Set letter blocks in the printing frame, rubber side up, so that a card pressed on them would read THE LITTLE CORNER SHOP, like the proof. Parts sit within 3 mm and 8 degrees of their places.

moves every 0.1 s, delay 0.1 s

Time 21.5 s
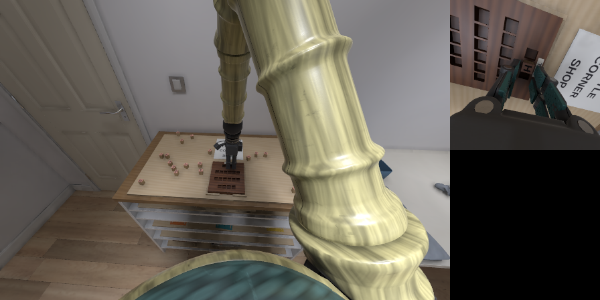C541 R511643384500600500506500600030e511480326 E478541

R495476505e502488484
R487477511e497493488
R478486519e487503496
R466495531500501500500e477513504
R457500538e472520510
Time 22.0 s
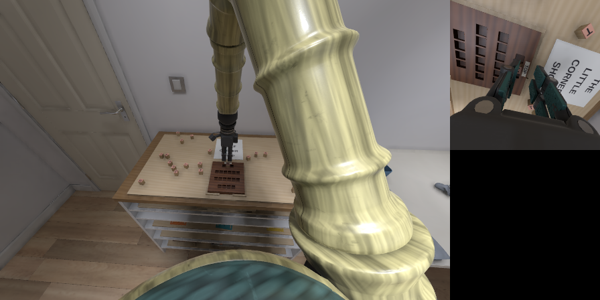C541 R503634390500600500506500600030e508478321 E478541

R453500540
R454500540500501500500
R454500541
R454501541501501501500e481527516
R454501541501501501500e492526522
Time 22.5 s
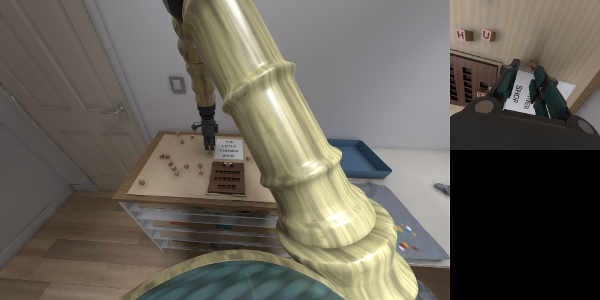C541 R479634412501600499508501600030e493491327 E478541

R455500541501502501500e493528523
R456500541e487532520
R454501541e486535521
R453501541501501500500e495536526
R455500541e496540527
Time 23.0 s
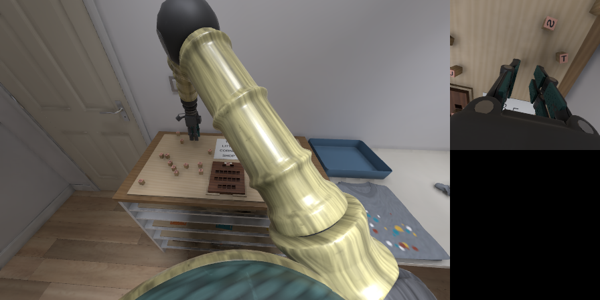C541 R454634433501600499510501600030e486508338 E478541

R456501542501502501500
R456501541
R460504536
R467508531
R478514522501501501500
